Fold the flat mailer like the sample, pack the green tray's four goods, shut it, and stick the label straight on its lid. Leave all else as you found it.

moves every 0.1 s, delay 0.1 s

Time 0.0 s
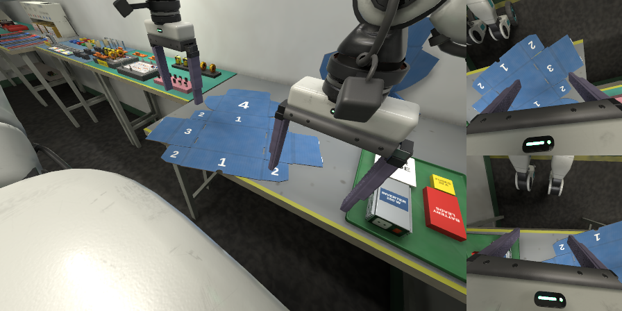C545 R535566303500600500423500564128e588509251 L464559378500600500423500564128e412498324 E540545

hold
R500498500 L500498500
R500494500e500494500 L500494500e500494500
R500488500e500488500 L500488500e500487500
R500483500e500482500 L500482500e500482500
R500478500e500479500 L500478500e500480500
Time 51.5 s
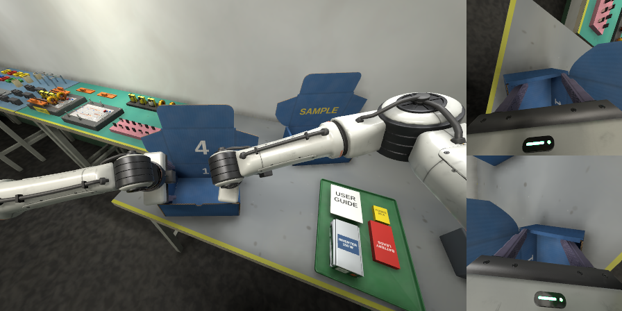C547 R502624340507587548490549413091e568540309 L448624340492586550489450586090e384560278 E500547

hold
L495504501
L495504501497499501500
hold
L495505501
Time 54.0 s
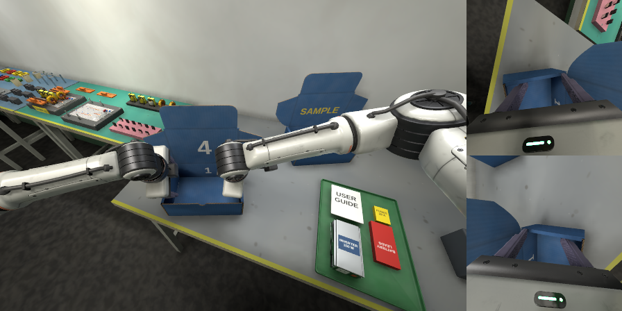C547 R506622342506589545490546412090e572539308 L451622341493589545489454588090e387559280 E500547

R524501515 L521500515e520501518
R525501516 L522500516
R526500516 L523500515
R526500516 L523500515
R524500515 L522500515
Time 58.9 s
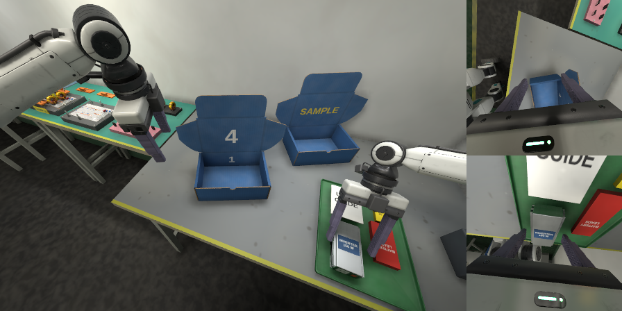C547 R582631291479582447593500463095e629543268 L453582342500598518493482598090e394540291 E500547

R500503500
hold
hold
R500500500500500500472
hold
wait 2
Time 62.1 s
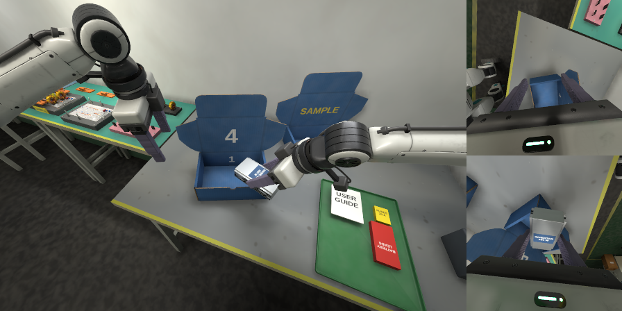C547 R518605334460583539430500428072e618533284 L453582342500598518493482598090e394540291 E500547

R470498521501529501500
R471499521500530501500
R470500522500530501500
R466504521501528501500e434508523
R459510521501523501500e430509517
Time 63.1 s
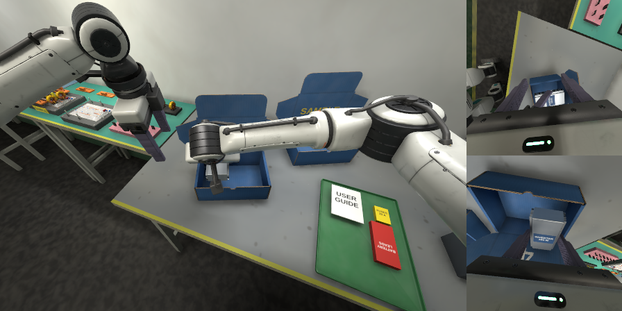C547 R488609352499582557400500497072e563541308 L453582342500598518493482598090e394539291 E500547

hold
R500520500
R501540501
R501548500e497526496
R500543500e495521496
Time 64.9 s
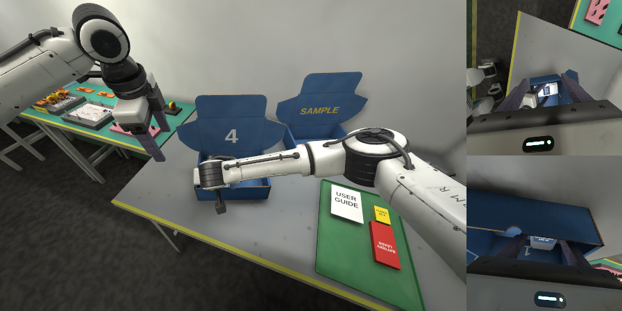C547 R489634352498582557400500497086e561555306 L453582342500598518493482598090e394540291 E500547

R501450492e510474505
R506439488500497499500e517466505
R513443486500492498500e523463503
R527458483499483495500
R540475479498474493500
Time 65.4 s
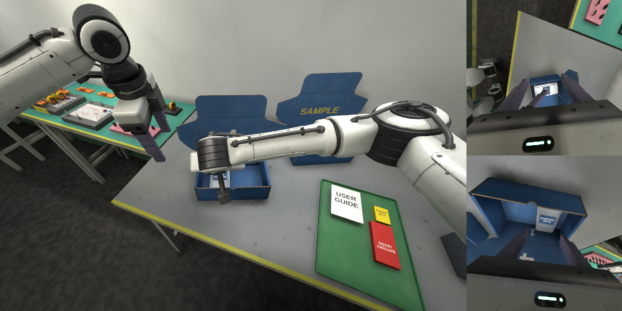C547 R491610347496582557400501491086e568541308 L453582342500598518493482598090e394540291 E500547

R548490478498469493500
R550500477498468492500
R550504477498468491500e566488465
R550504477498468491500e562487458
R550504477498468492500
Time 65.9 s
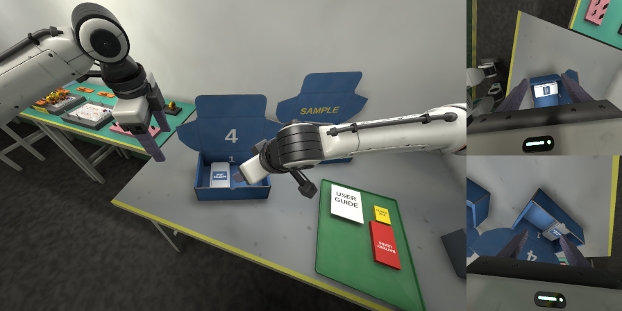C547 R516604336478585548421513440086e604533296 L453582342500598518493482598090e394540291 E500547

R550505477498468492500
R550503478498468492500
R551503477498467492500
R552503477498467491500
R552504477499467491500
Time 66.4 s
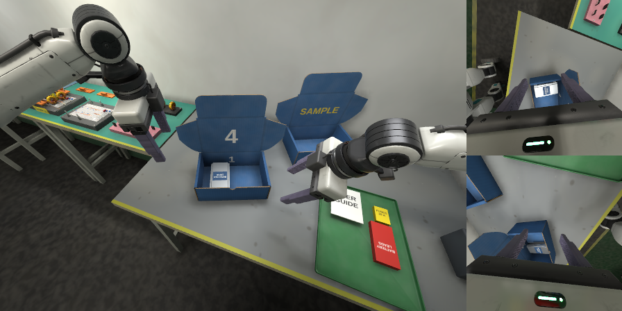C547 R543606323467590528471519406086e630531268 L453582342500598518493482598090e394540291 E500547

R552504477498467492500
R553504477498467492500
R554504477499467491500
R554505477499467491500
R555509478498468491500
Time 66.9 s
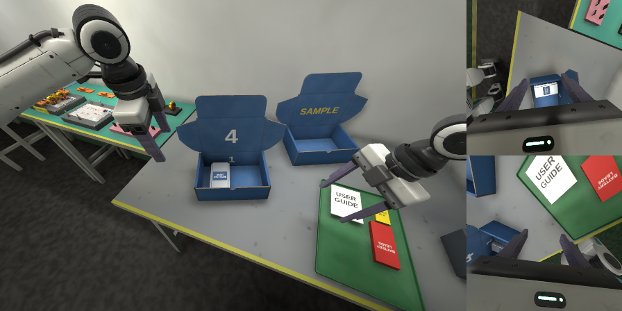C547 R571608311470595507533517407086e637534247 L453582342500598518493482598090e394540291 E500547

R556515478498468490500
R554525478498468491500
R552533479498469491500
R549540480499472492500
R543541482499475493500
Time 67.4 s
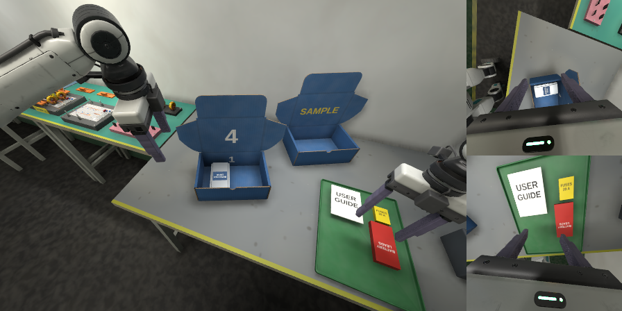C547 R600618299486598490581506441086e639537238 L453582342500598518493482598090e394540291 E500547

R526526489499485496500
R509509497500495498500
hold
hold
R499507501500500500495
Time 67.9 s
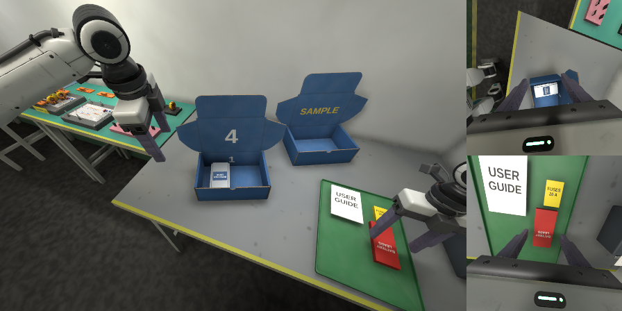C547 R612630294494599487592500462086e639538236 L453582342500598518493482598090e394540291 E500547

R499515501
R499519501
R499518500
R499511500
hold
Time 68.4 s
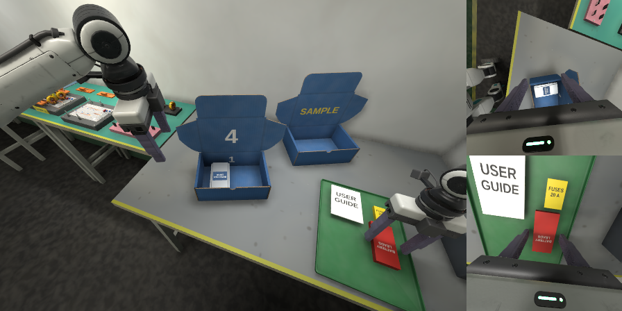C547 R612637294494599487592500462081e639538239 L453582342500598518493482598090e394540291 E500547

hold
hold
hold
R500500500500500500474
hold
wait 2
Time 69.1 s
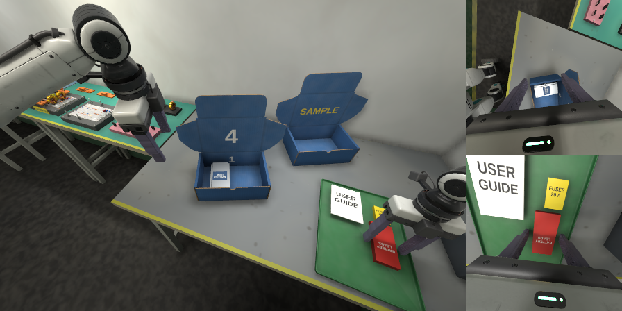C547 R612638294495599487592500462075e639538239 L453582342500598518493482598090e394540291 E500547

hold
hold
R500485500500500500496
R500459501
R496441503500503500500
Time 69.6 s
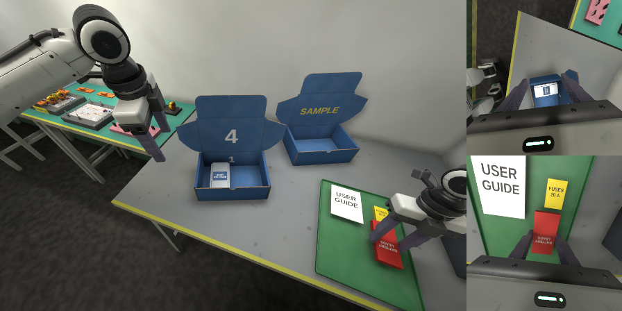C547 R612633294495599487592500462058e639538238 L453582342500598518493482598090e393540291 E500547

R489438506500509500500
R479450511499517500500
R470469517499524500500
R465485521499528500500
R464494521500529500500
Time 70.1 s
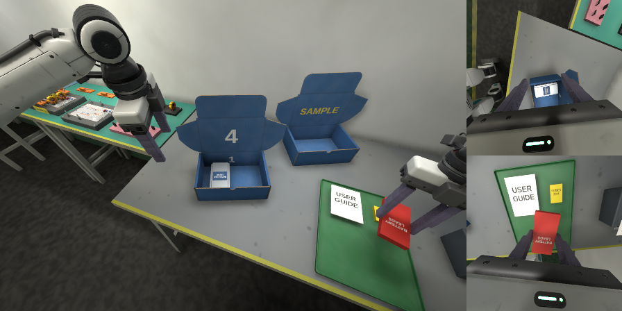C547 R601608300492599489578500437058e639536238 L453582342500598518493482598090e394540291 E500547

R464498521500530500500
R465500521500530501500e494494526 Le499500500
R465500522501530501500
R465499522501530500500
R465500521500530500500
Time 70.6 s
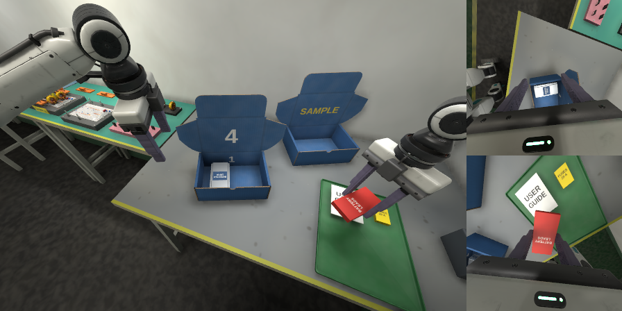C547 R582607312487599496532500405058e636533253 L453582342500598518493482598090e394539291 E500547

R465500521500530501500
R466499521500530501500
R466499521500530500500
R466500521500530500500e481492531
R466500522501530500500e480493530
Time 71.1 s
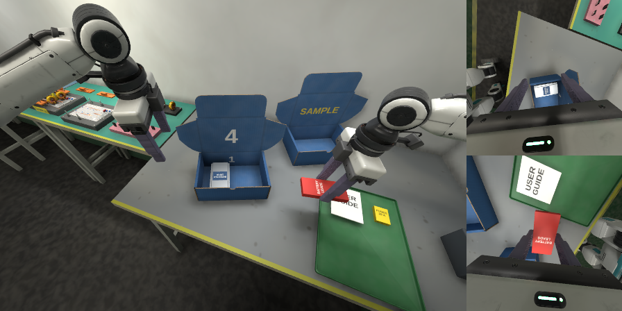C547 R563607323487599503477499403058e629532270 L453582342500598518493482598090e394539291 E500547

R466499522501530500500e476496531
R466500520500530500500e475497530
R466499521500529501500e474497528
R466499521501529501500e470497528
R467500521500530500500e469497526
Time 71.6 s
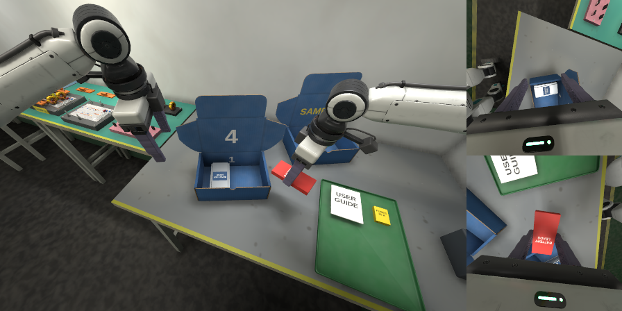C547 R544607335490599510429500430058e615530287 L453583342500598518493482598090e394540291 E500547

R467500520500530500500e464497526
R466500521501530500500e462497524
R464501521501530500500
R460506522500527501500
R454513523500523501500
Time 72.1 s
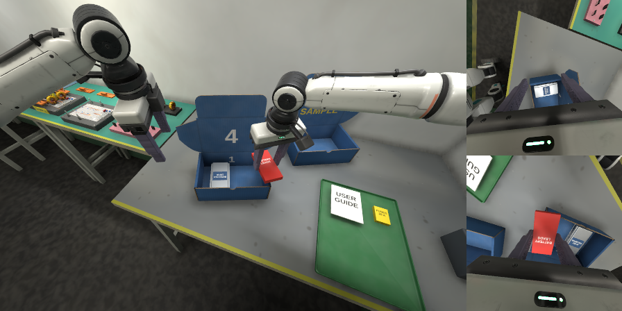C547 R525608346498599513402500478058e595528301 L453582342500598518493482598090e394540291 E500547

R461514519501515500500
R480507509501507500500
hold
R502500500501500501500
R501500500
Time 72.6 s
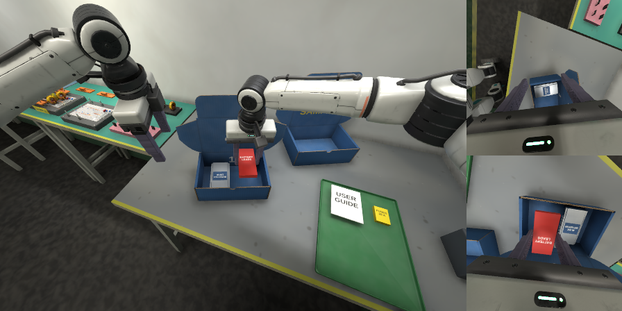C547 R513612352500599514400500497058e577532307 L453582342500598518493482598090e393540291 E500547

hold
R501501501
R502504504500499500500
R502516504e497505501
R501533502
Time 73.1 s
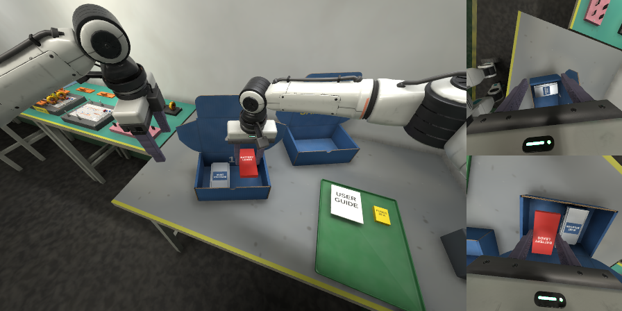C547 R513614354499599514400500497058e577533307 L453582342500598518493482598090e394540291 E500547

R500544500
R500546500
R500538500
R500527500
R500515500
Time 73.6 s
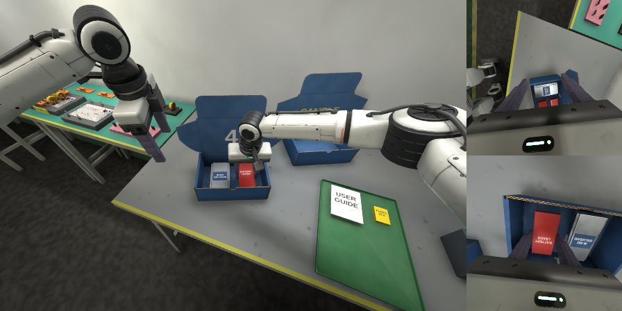C547 R513635354500599514400500496058e574544307 L453583342500598518493482598090e394540291 E500547

R500506500
hold
hold
R501501500500500500514
hold
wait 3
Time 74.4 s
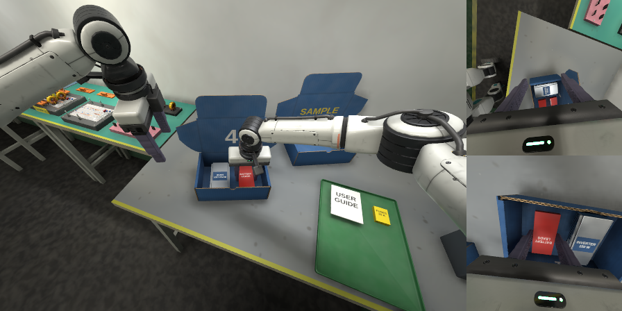C547 R513638354500599514400500496059e574546307 L453583342500598518493482598090e394540291 E500547

hold
R499485498e503488501
R499460495e508474501
R501441492e514466500
R504437490e516466497
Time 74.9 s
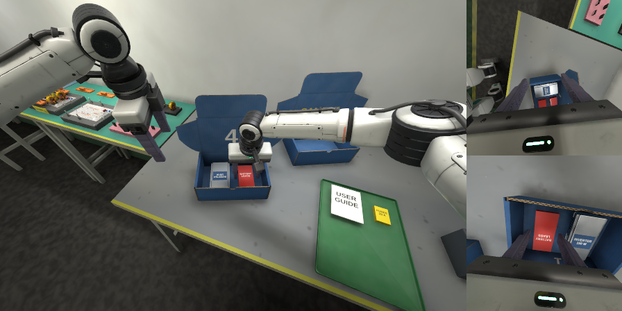C547 R513631353500599514400500496072e576541307 L453583342500598518493482598090e394540291 E500547

R515445487499501500500e523469493
R531456485499504500500
R547473482499506500500
R557490481499506500500
R561501482499506500500
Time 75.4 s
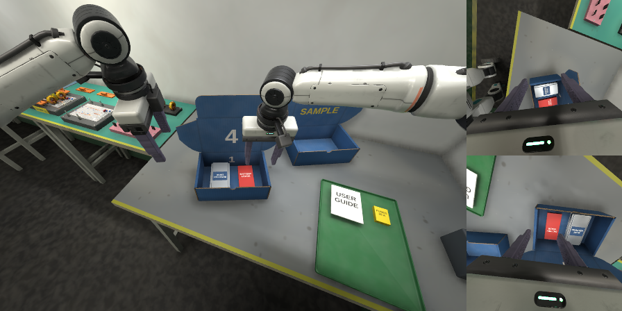C547 R526604345500599515400500501072e592526302 L453582342500598518493482598090e394540291 E500547

R562505482499507499500e548500468
R561505482499507499500e544500465
R561504482500507499500e543503460
R562505482500507499500e539504457
R561505482499507500500
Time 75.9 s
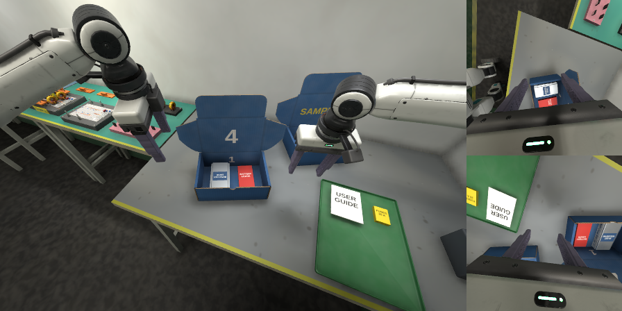C547 R559606336502599515401500514072e619527283 L453582342500598518493482598090e394540291 E500547

R561504482499507500500
R561504482499507499500
R560507482499507499500
R559511482500506499500
R557519483500506499500
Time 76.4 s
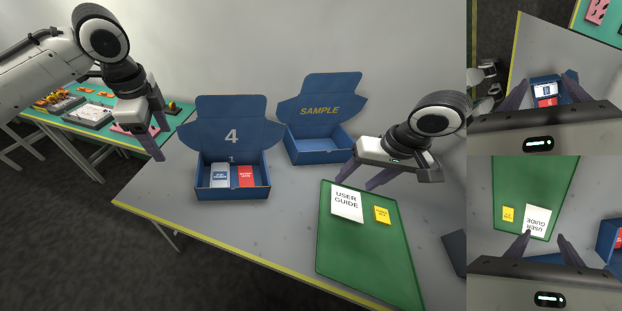C547 R592608326503599513404499526072e635532257 L453582342500598518493482598090e394539291 E500547

R552530484500506499500
R547539485500506499500
R542545485500505500500
R530537489500503500500
R514518495
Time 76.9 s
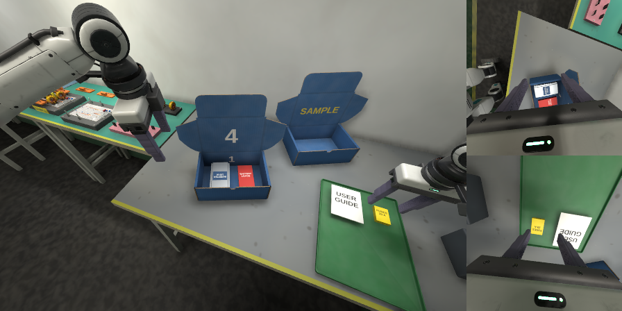C547 R620625317505599513407499536072e639537240 L453582342500598518493482598090e394539291 E500547

hold
hold
hold
hold
R500507501500500500491
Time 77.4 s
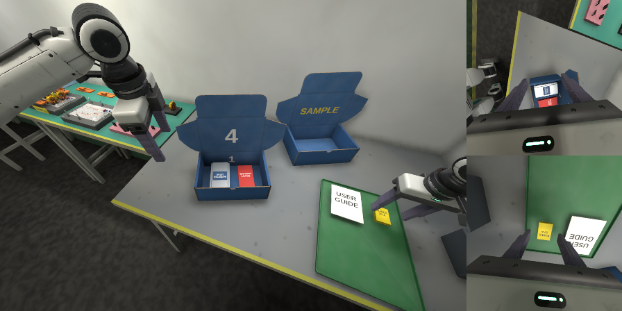C547 R623630316505599513407500537072e639537239 L453582342500598518493482598090e394539291 E500547

R500515502
R501518502
R501517502
R500510502
hold
